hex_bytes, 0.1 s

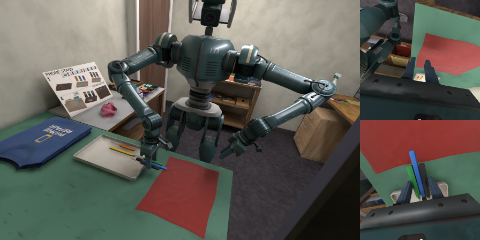R -67 554 570, 1 100 0, -34 0 -94, 41. L 251 506 609, -47 86 18, -34 1 -94, 24. Base. Camera 1417, 5 49 87, 99 -11 0

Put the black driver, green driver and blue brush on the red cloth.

9207E980580B808800AA6800800800800800800C73800800800
